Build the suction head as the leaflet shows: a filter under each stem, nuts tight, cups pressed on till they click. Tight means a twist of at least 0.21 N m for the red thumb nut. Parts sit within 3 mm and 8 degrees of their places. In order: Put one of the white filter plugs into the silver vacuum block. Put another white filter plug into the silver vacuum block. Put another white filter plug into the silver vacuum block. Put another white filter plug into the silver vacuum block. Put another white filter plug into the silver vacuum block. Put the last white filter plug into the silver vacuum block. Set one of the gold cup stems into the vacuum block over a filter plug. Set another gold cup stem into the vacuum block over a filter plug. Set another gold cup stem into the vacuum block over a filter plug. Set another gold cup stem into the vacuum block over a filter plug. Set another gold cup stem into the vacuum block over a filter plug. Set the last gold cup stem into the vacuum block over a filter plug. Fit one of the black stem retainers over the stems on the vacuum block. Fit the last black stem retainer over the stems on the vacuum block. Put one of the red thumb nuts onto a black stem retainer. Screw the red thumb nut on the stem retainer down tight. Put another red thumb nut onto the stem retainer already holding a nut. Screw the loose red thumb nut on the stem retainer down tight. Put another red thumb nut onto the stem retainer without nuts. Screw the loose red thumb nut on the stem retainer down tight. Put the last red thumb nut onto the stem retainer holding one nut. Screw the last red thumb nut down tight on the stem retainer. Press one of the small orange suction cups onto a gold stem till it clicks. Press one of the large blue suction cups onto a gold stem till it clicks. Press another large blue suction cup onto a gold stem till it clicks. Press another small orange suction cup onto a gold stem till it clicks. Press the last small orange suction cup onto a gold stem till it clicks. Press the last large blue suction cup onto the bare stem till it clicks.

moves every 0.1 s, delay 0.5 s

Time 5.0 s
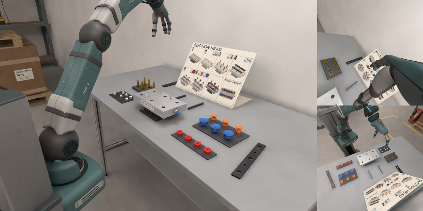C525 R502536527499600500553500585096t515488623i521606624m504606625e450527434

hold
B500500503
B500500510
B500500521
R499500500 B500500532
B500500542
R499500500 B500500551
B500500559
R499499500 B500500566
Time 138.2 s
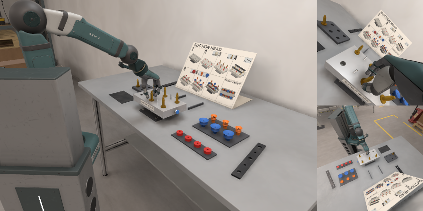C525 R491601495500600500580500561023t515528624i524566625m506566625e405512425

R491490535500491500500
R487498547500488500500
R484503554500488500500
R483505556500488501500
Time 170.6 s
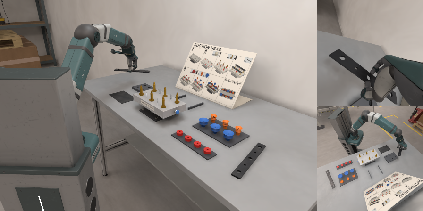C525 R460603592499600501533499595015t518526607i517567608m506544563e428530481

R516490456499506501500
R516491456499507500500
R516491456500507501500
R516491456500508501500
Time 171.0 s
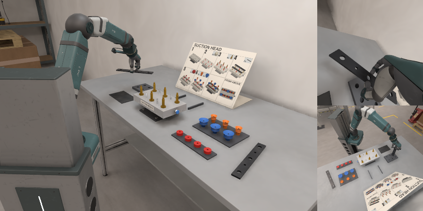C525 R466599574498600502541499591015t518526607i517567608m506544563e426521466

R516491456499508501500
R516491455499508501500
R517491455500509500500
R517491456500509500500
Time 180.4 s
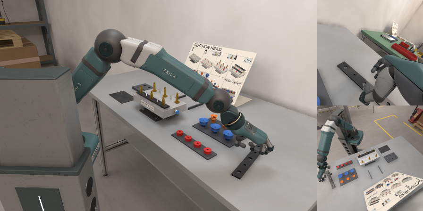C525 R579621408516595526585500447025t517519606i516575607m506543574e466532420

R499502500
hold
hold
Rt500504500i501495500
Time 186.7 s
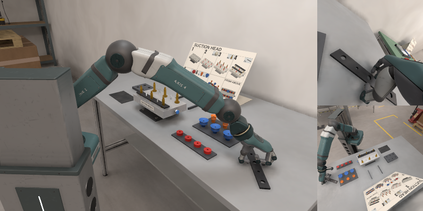C525 R581628402501600500598499482020t517523606i517571608m506544574e473539418

Rt500506498i501494498m500500497
Rt502513496i502490495
Rt502513496i502489495m500500497
Rt502515495i503486494m500500497
Ri502486494m500500497
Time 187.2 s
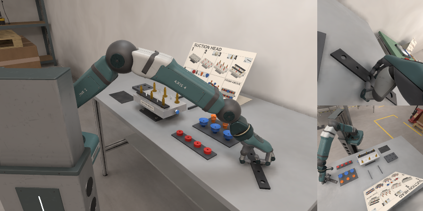C525 R581629402501600500598499482017t517523606i517566608m506544574e473539418

Rm500500497
Rm500500497
hold
Rm500500497
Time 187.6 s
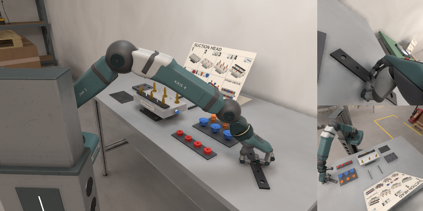C525 R581629402500600500598500482015t517525606i518566607m506544571e473539418

R500501499
R500499499m500500497
R500498499
R500495499
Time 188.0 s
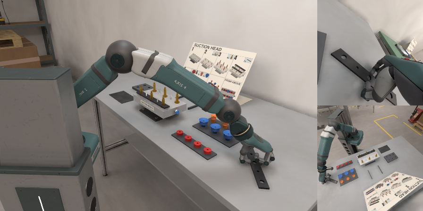C525 R581628402500600500598500482014t517526607i517566608m506544567e473539418

R500492500m500501499
R500487500
R500482500
R500477500
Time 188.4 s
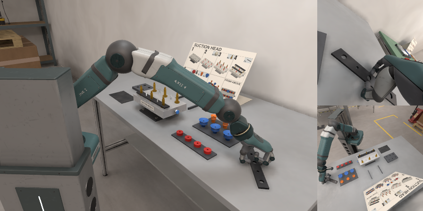C525 R581628402500600500598500482014t518526607i517566608m506544564e473539418

R500476500
R500483500
R500491500
hold
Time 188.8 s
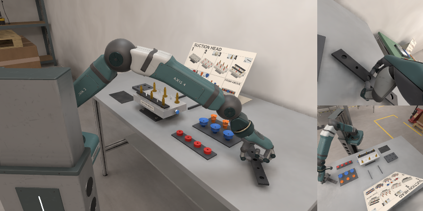C525 R581623402500600500598500482015t518526607i517566608m506545563e471537419

hold
hold
hold
R497490504
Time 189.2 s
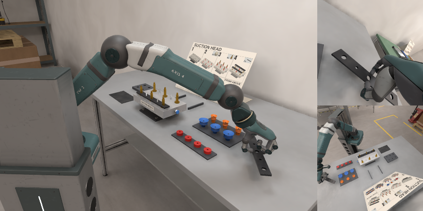C525 R581616402500600500598500482015t518526607i517566608m506545563e469535419

R493480510500499500500
R485476521500497500500
R479478530500496501500
R475482535500495501500
R474485536500494500500
R474487537500494500500
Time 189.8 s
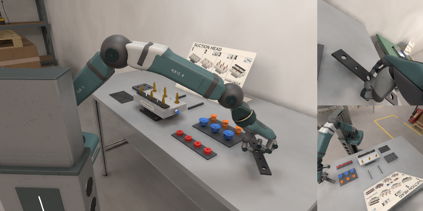C525 R580614403500600500598500482015t518526607i517566608m506545563e467533420

R474489539500494501500
R474490539500493501500
R474491539500493501500
R474490539501493500500
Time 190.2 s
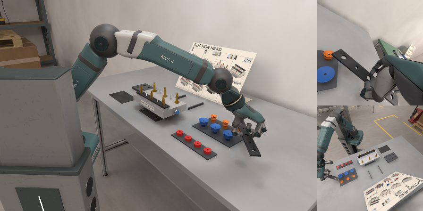C525 R571605415500600500599500489015t518526607i517566608m506545563e457525425

R474491540501493500500
R474491540500492501500
R474491539500492501500
R473491539500492501500
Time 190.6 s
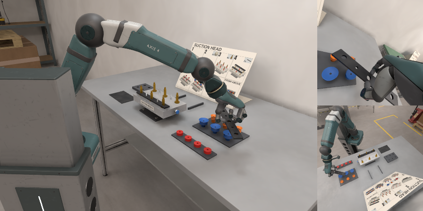C525 R560601431500600500600500498015t518526607i517566608m506545563e446519430

R473491540500492501500
R473491541500491501500
R474491540500491500500
R473490540501491500500
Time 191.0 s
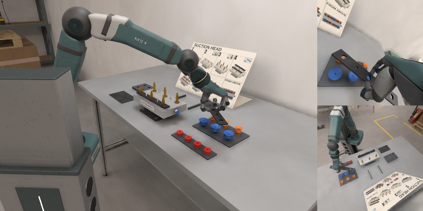C525 R549597446500600500600500509015t518526607i517566608m506545563e436515432

R473490541501491501500
R473491541500490501500
R473491540500490500500
R473492541500490500500
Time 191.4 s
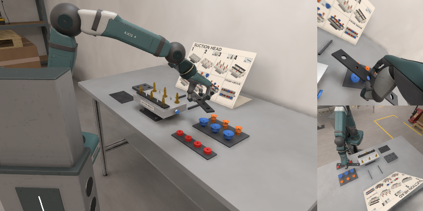C525 R538594462500600500598500522015t518526607i517566608m506545563e428513434

R473493541500490501500t500514493
R473496541500489501500
R472498541501489500500
R472504540501490500500
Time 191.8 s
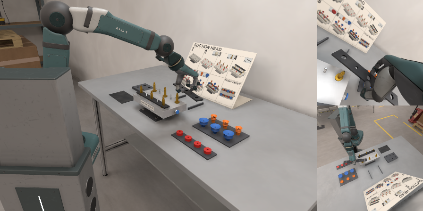C525 R527590478500600500594500535015t518526607i517566608m506545563e422512434

R476511536500491501500
R485517524500494501500
R493519512
R497512504
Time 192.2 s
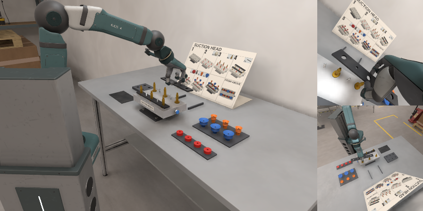C525 R516588494500600500587500549015t518526607i517566608m506545563e419512434

R498505502
R499500501
hold
hold
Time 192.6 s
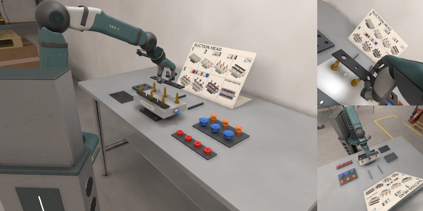C525 R509593505499600500581501558015t518526607i517566608m506545563e420512436

R500504500
R500508500
R500511500
R500510500
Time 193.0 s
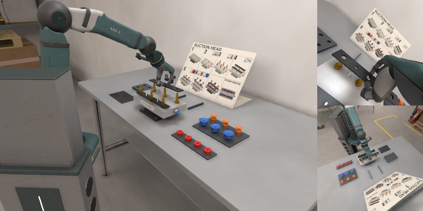C525 R508595505499600500581501558015t518526607i517566608m506545563e420512436

R500510501
R500510501
R500512500
R500513500
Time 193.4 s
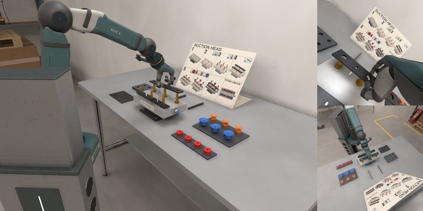C525 R508598506499600500581501558015t518526607i517566608m506545563e421513437

R500512500
R500510500500500499500
R500509500500499499500
R500508500500499499500
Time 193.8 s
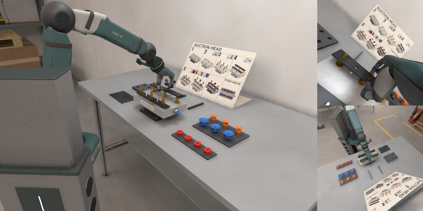C525 R508602506499600500581501558015t518526607i517566608m506545563e423513438

hold
hold
hold
R500500500t499507497i501492497
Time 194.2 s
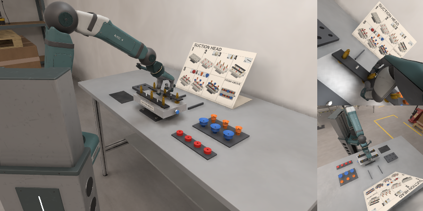C525 R508607506500600500581500559015t518526607i517566608m506545563e424513439

Rt501500500i500499500
Rt500498500i500502500
Rt500495501i500504500
Rt499493501i499508500m500499503
Rt498495499i499506499m500499507
Rt499499499m500498507
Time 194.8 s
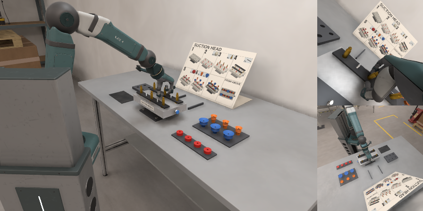C525 R508608506500600500581500559015t518526607i517567608m506545563e425513440

Ri500500499m500500506
Rm500500505
hold
hold
R500498500
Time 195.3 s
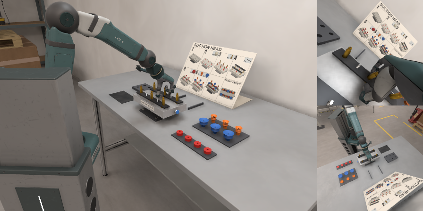C525 R508608506500600500581500559025t517519607i516574608m506543567e425513440

R500491500m500500501e500491500
R500482500e500482500
R500477500e500477500
R500477500e499478499
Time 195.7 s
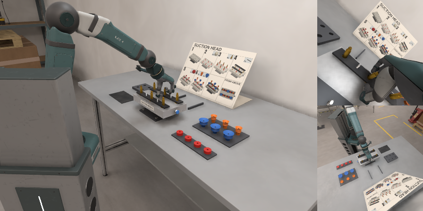C525 R508608506500600500581500559023t517520607i516574607m506543573e425513440

R500479500e500479500
R500486500e501483501
hold
hold
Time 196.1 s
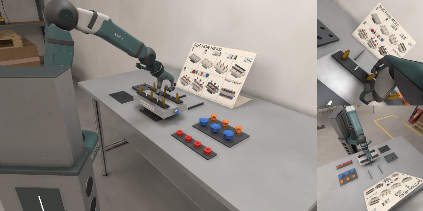C525 R508603506500600500581500559023t517520607i516574607m506543574e425507439

hold
hold
hold
R500494500
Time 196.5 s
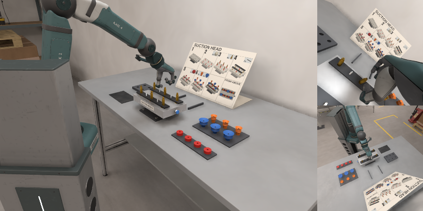C525 R508596506500600500581500559023t517520607i516574607m506543574e425501440

R500488499
R500486499
R500487500
R500492500
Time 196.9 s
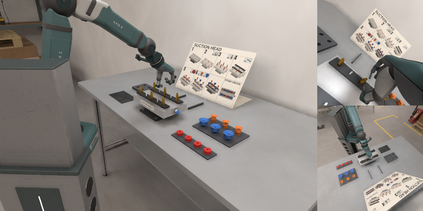C525 R508596506500600500581500559023t517520607i516574607m506543574e425501440

hold
R500499500
hold
Ri500500501
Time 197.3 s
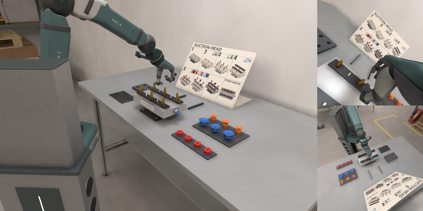C525 R508591506500600500581500559023t517520607i516574607m506543574e423500438

Rt500498504i500503506m500500504
Rt502490513i501513515m499502521
Rt500479517i503524516m499523542
Rt499473511i505525509m500555544
Rt500479503i505513502m501553527
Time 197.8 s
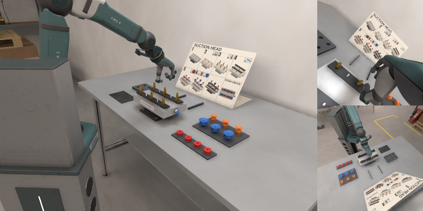C525 R508590506500600500581500559023t517520607i516574608m506543574e422500438

Rt498488499i505505500m501536508
Ri503503499m501518499
Rm501509499
hold
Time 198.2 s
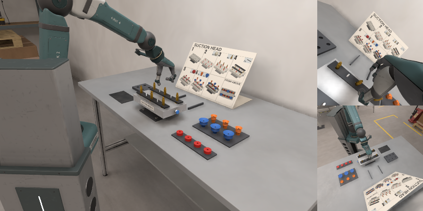C525 R508590506500600500581500559067t517500624i519599625m505566618e422500438

R500499500t500510501i500496500m500493500
R501490498t500516501i500491500m500487500
R503482494500502500500t500515501m500487500
R508482479500505500500t500512500i501495498m500488500
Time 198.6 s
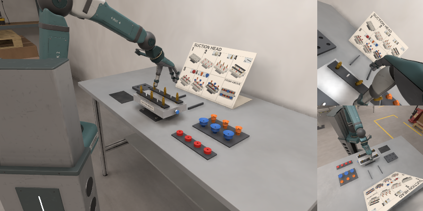C525 R508590506500600500581500559096t515488623i523603625m506605625e422500438

R514489463500509500500t500513500i501493499m500488500
R518499454500511500500t500513500i500490500m500488500
R520506451500512500500t500512500i500488500m500488500
R520511449499513500500t500503500i500489500m500490500
